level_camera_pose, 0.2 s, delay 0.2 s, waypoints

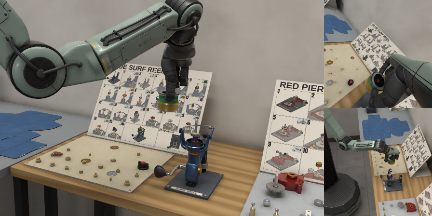R 31 214 945, 0 100 0, 3 0 100, 34, tips 22 20 135, 22 91 133, 8 54 76, -13 51 68. Base. Camera 440, 1 25 97, 100 -5 0
R508553486500600500503500600034t500500500i500500500m500500500r500500500 B500500500

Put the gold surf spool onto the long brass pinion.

R523552472500600499502501600019t501507499i501493498m500499501r500499500
